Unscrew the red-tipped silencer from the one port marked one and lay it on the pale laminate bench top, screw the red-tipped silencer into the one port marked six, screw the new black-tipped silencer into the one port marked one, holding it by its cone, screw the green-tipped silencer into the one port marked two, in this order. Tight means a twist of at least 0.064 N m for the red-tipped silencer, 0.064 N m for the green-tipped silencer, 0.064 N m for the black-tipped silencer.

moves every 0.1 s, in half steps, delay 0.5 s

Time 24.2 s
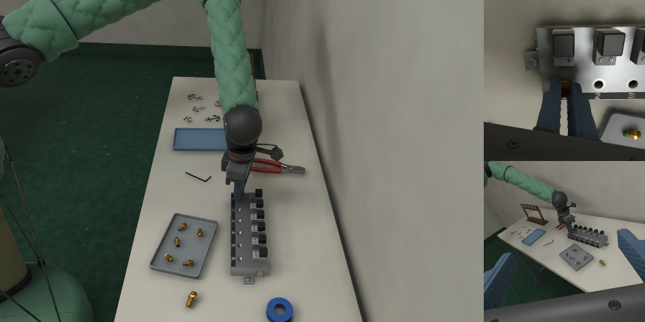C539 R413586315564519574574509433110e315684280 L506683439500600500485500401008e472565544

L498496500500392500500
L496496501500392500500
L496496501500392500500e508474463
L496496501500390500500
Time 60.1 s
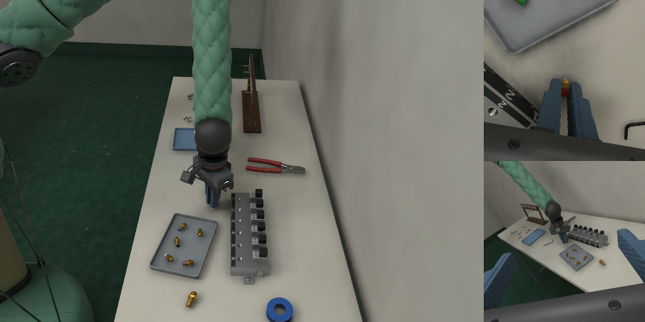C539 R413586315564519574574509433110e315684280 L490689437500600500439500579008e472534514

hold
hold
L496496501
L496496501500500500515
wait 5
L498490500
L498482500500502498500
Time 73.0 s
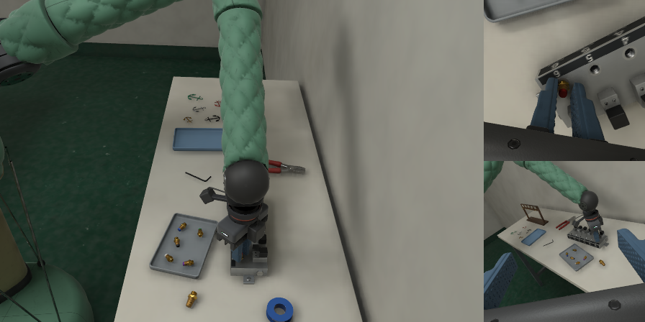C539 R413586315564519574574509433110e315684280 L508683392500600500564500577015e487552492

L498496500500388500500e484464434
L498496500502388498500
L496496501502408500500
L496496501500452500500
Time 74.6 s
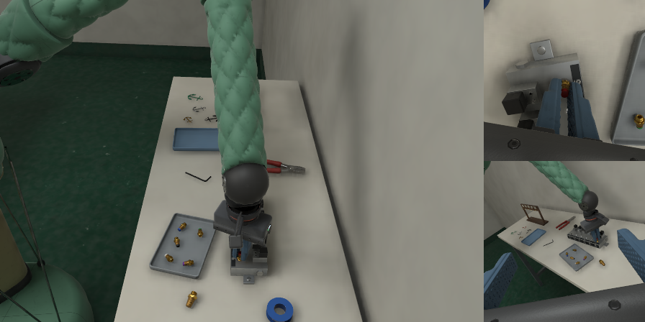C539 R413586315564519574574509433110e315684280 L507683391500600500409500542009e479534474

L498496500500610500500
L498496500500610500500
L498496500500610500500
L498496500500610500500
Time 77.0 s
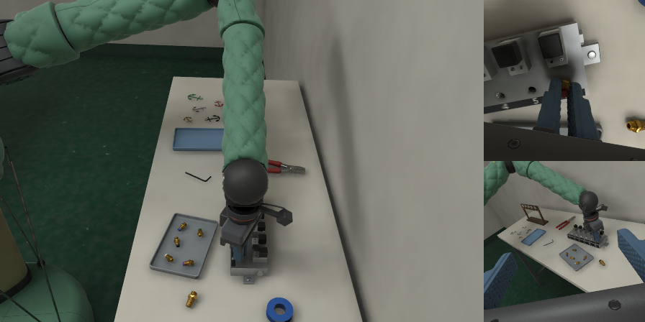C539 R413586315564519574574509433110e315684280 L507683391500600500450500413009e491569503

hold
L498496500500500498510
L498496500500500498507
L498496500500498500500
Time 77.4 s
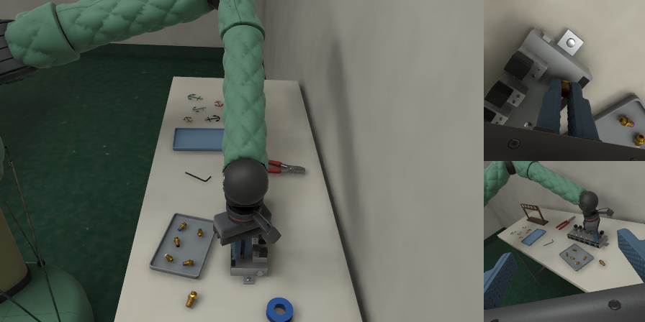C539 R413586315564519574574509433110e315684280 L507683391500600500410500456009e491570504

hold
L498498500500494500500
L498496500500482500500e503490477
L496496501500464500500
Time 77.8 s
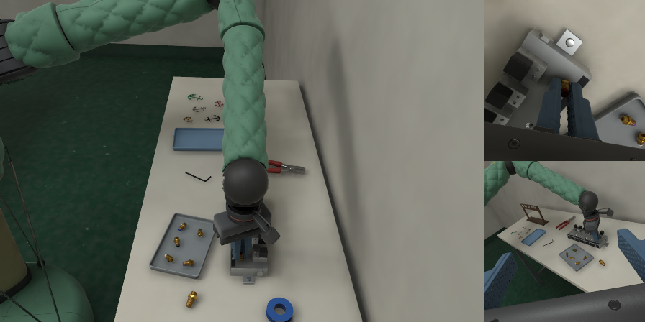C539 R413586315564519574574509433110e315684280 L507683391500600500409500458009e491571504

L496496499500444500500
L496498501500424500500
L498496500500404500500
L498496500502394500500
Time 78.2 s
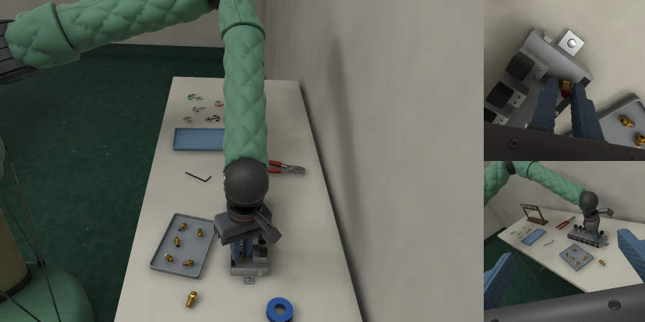C539 R413586315564519574574509433110e315684280 L508683392500600500410500456016e491570504

L498496500502392500500e502490473
L496496499500388498500
L496496501500390498500
L498494500500390500500
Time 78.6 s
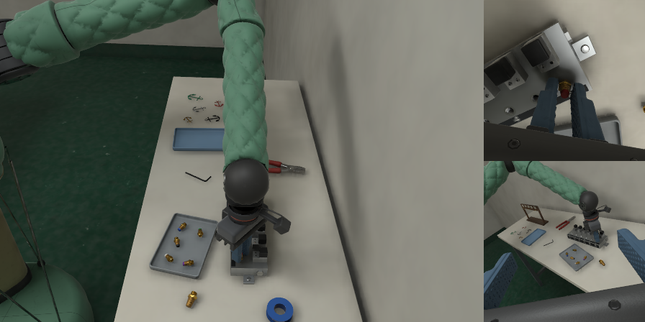C539 R413586315564519574574509433110e315684280 L507683391500600500443500418016e491567502

L498496500500388500500
L498496500500390500500
L498496500500388500500
L498496500500390500500
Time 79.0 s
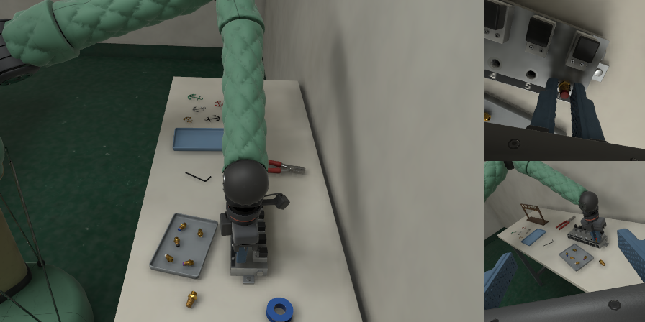C539 R413586315564519574574509433110e315684280 L507683391500600500522500403016e490564500

L496496501500392500500
L496496501500388500500
L498496500500390500500
L498496500500392500500
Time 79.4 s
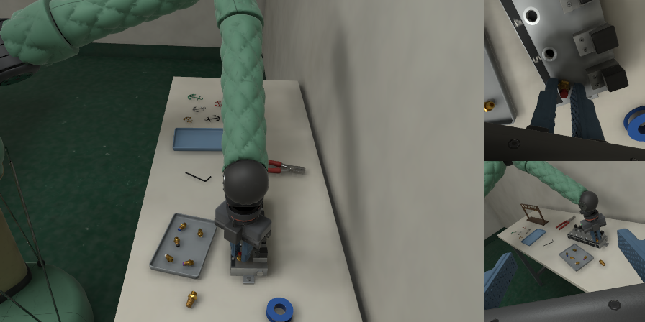C539 R413586315564519574574509433110e315684280 L507683391500600500582500443016e489558497

L498496500500390500500
L498496498500390500500
L496496501500390500500
L496496501500392500500
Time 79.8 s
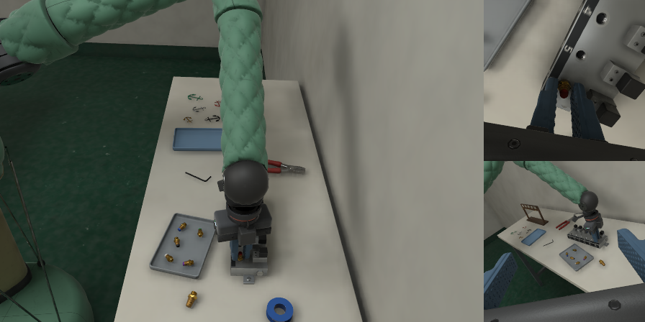C539 R413586315564519574574509433110e315684280 L507683392500600500597500525016e487553493

L498496500500390500500e487470441
L498496500500388500500
L498494498500390500500
L496496501500390500500e480468429
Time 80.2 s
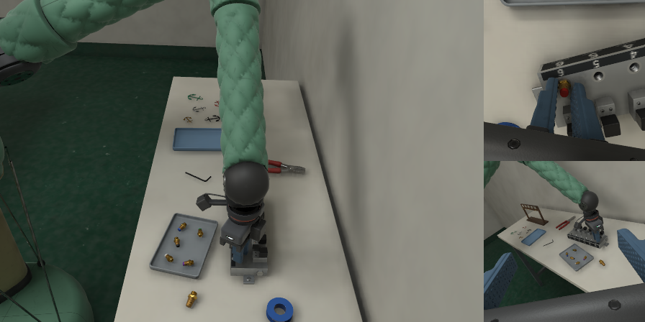C539 R413586315564519574574509433110e315684280 L508683391500600500536500593016e485546486

L496496501500390500500e484474434
L498496500502406500500e495494460
L498496502502448500500
hold
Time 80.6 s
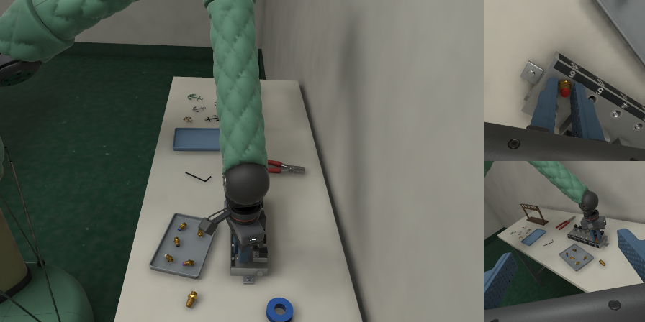C539 R413586315564519574574509433110e315684280 L507683391500600500455500589016e481537477

hold
hold
L496496499500500498484e515522503
L496496499498502498500e519528514
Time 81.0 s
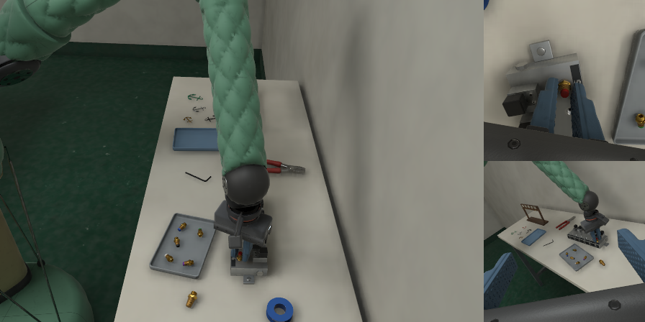C539 R413586314564519574574509433110e315684280 L507683391500600500407500537016e476530467

L498498500498514500500e526538527
L498498502500530500500e534554544
L498498500500552500500e547584574
L498498502500570500500e543586568
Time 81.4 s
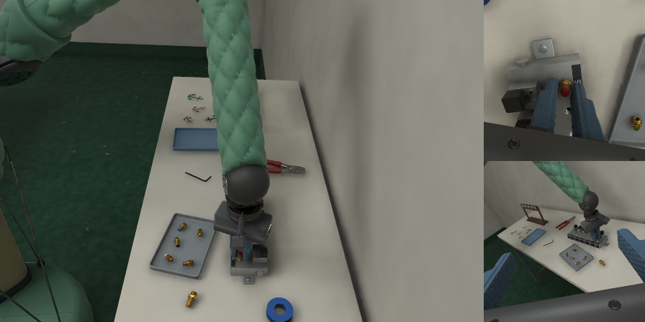C539 R413586315564519574574509433110e315684280 L507683392500600500406500534016e476529466

L498498502500590500500
L498498500500606500500
L498498500500610500500
R496498499 L498498500500610500500
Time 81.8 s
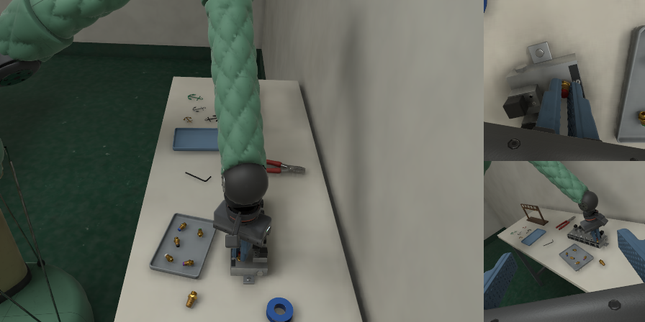C539 R413586314564519574574509433110e315684280 L507683391500600500413500549009e480535475

L500498500500606500500e513530501
L500498500500602500500
L500498500500604500500
L500498500500608498500
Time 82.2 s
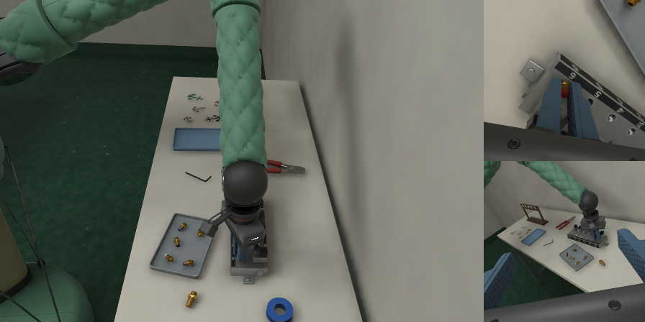C539 R413586315564519574574509433110e315684280 L507683391500600500465500594009e486547488

L500498500500612498500
L498498500500610498500
L498498500500608500500
L498498498500612500500
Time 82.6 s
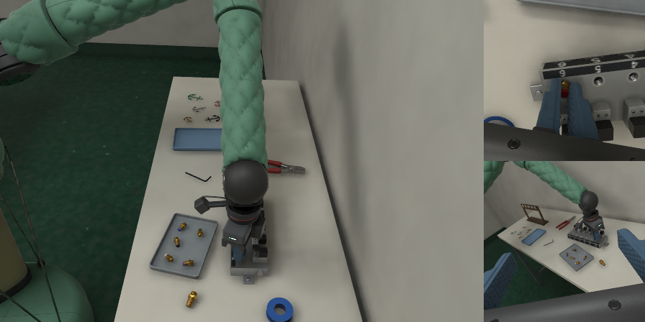C539 R413586315564519574574509433110e315684280 L507683392500600500543500590009e488553493

L498498498500612498500
L498498498500610498500
L498498498500608500500
L498498498500612500500
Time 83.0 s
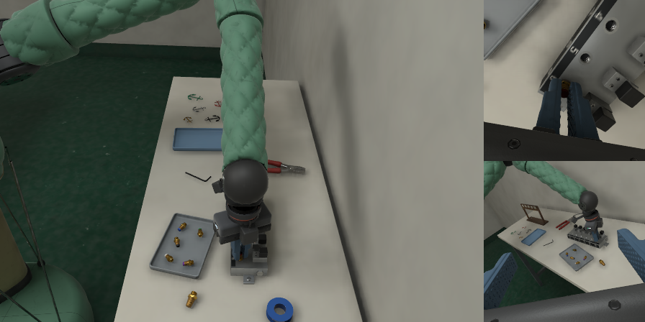C539 R413586315564519574574509433110e315684280 L507683392500600500596500528009e489559498

L498498498500612500500
L496498499500610500500
L496498501500608500500
L496498501500608500500e508522498
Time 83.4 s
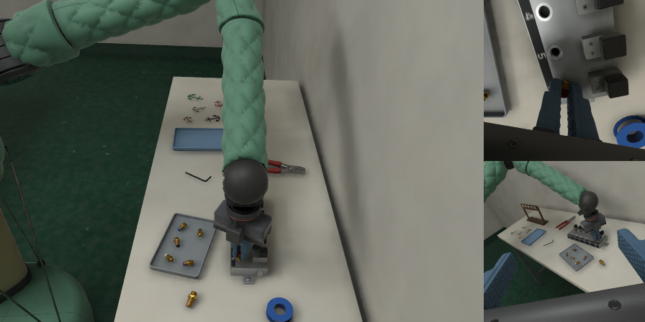C539 R413586315564519574574509433110e315684280 L507683392500600500585500447009e490563500

L496498501500606500500
L496498501500606500500
L496498501500604500500
L496498501500606500500e507520494
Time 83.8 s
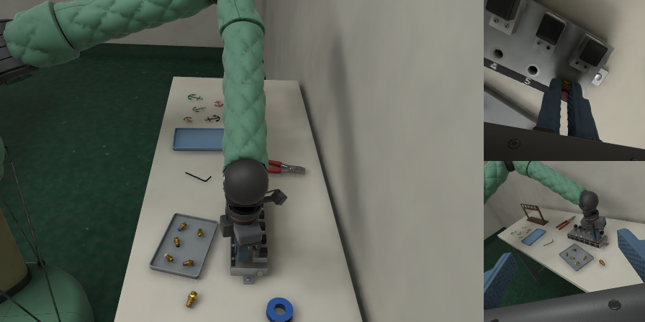C539 R413586315564519574574509433110e315684280 L508683391500600500517500401009e491566502

L496498501500586500500
L496498501500542500500
hold
hold
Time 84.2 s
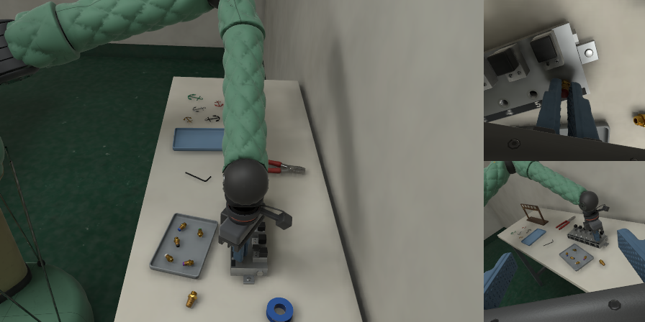C539 R413586315564519574574509433110e315684280 L507683391500600500440500420009e491569503

L497498503500500500510
L497498503500500500507
hold
L498496500500498500500
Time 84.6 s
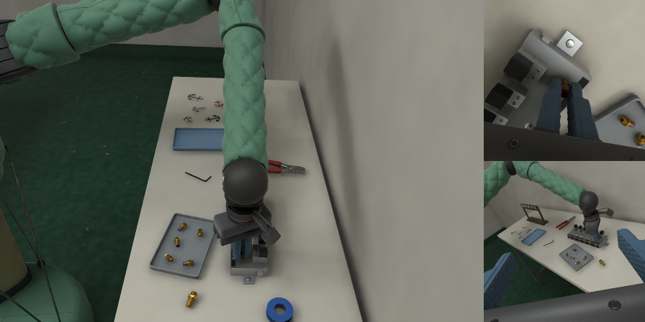C539 R413586315564519574574509433110e315684280 L507683391500600500409500458009e492572505

L498496498500496500500
L498496498500486500500e503488475
L498496500500472500500
L498496500500452500500
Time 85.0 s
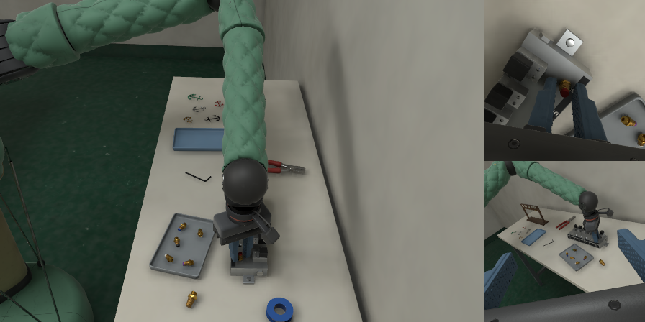C539 R413586315564519574574509433110e315684280 L507683392500600500409500458015e492572505

L496498501500432500500
L498496500500412500500
L498496500500396500500
L498494500500390500500
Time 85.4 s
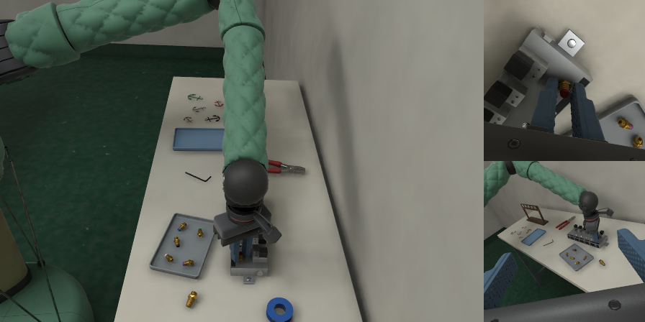C539 R413586315564519574574509433110e315684280 L507683391500600500413500451016e491571504

L496496501500390500500
L496496499500388500500e503490475
L498496500500390500500
L498496500500390500500
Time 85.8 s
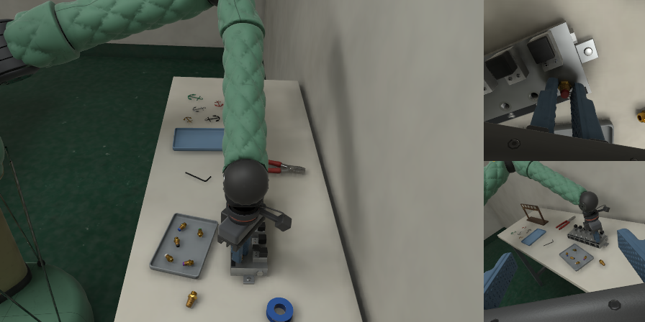C539 R413586315564519574574509433110e315684280 L507683391500600499454499411016e491568503

L498496500500390500500
L498496500500392500500
L498496500500388500500
L496496501500388500500
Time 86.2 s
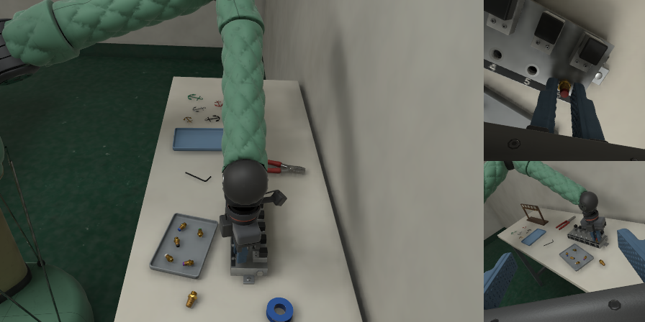C539 R413586315564519574574509433110e315684280 L507683391500600499535499406016e490564501

L496496501500388502500
L498496498500392500500
L498496500500390500500
L496496501500390500500
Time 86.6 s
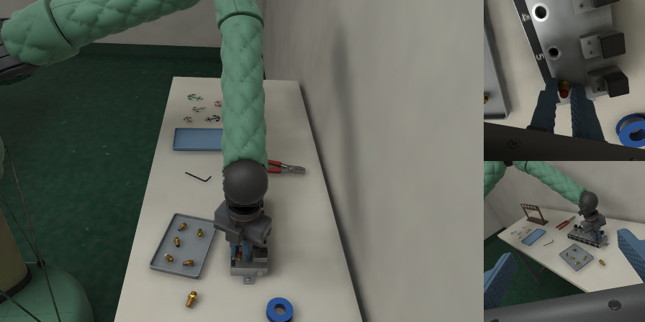C539 R413586315564519574574509433110e315684280 L507683391501600499593499463016e489559498

L498496500500388500500
L498496500500392500500
L498496500500388500500
L498496500500388500500
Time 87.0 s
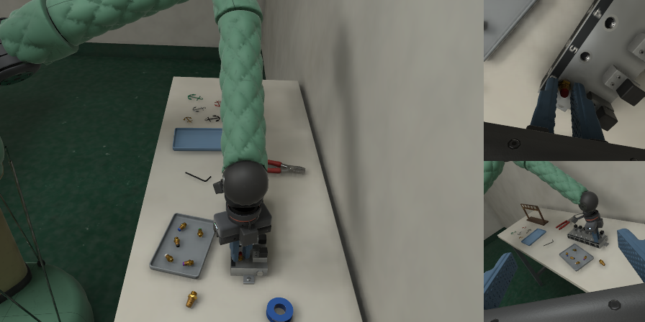C539 R413586315564519574574509433110e315684280 L507683391500600500593500536016e488553493

L496496501500390500500
L496496501500390500500e485468442
L498496500500388500500
L498494498500390500500
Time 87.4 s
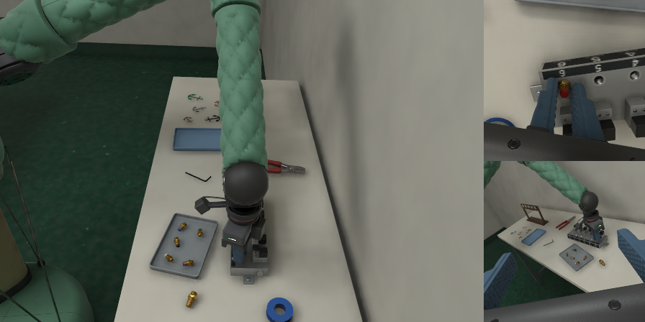C539 R413586315564519574574509433110e315684280 L507683391500600500526500597016e486547487

L496496501500396500500e481470430
L498496500500434498500
L498496500500476498500
L498496500500496500500
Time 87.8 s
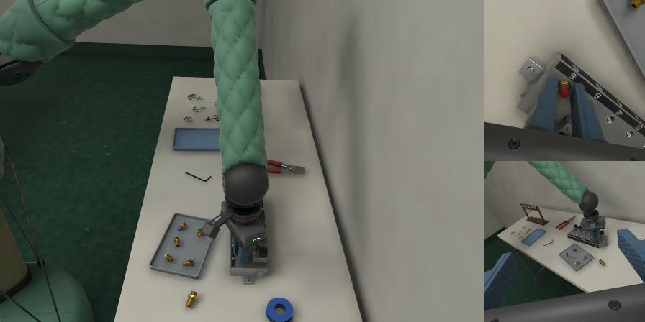C539 R413586315564519574574509433110e315684280 L507683392500600500453500588016e482538478

R498496502 L498496500
L498498500500500500484
Le512520499
L496496501500502500500e516526509
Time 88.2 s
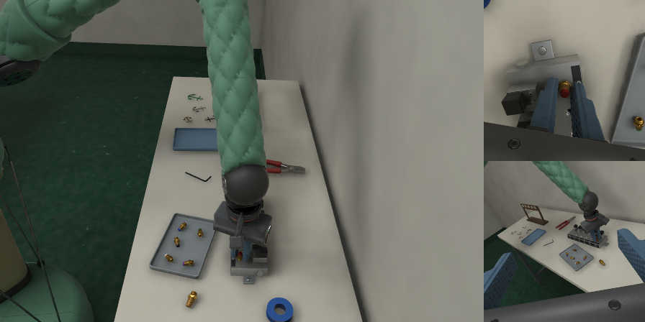C539 R413586314564519574574509433110e315684280 L507683391500600500407500536016e476530467

L498494500500514500500e524536526
L498494500500528500500e534550542
L496494501500548500500e546580572
L498494500500568500500e544586572
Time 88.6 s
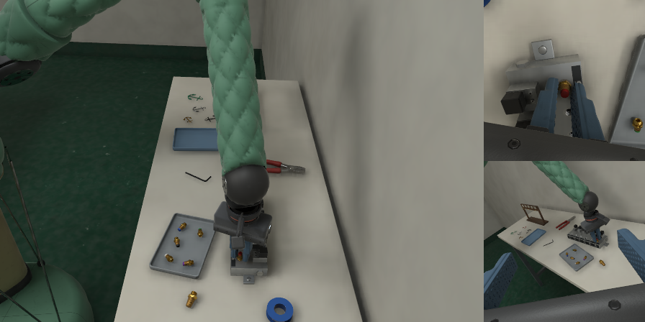C539 R413586315564519574574509433110e315684280 L507683391500600500406500535016e476530467

L498496500498588500500
L498496498498606500500
L498496498500610500500
L498496498500608500500
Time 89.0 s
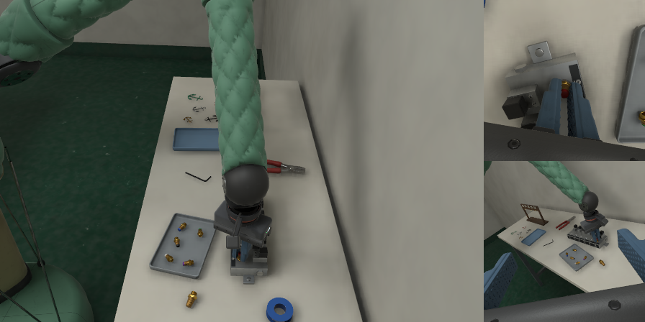C539 R413586314564519574574509433110e315684280 L507683391500600500411500545009e480535474

R496498499 L496496501500604500500e513528503
L496496501500602500500e509520496
L496496501500602500500
L498496500500608500500
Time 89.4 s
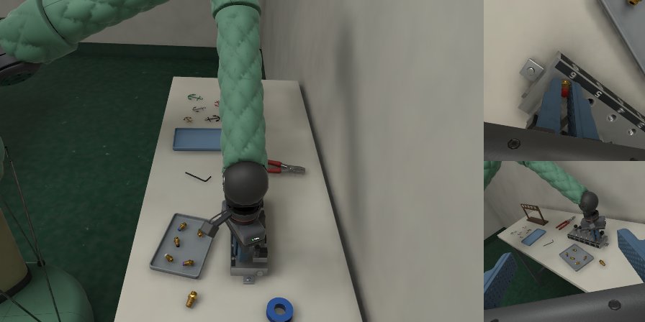C539 R413586315564519574574509433110e315684280 L507683391500600500465500594009e486548489

L498496500500608500500
L498496500500612500500
L498496500500612500500
L498496500500612500500
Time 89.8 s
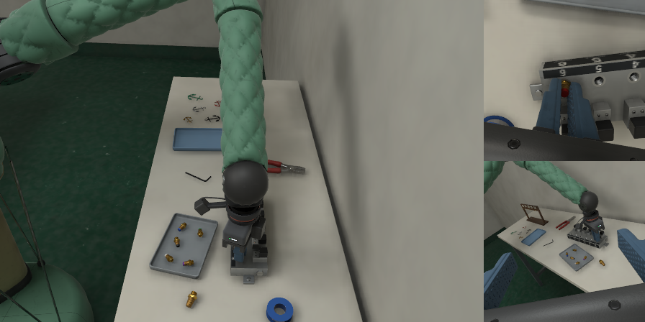C539 R413586315564519574574509433110e315684280 L507683391500600500543500590009e488553493

L498496500500610498500
L498496500500610498500
L498496500500610500500
L498498500500612500500
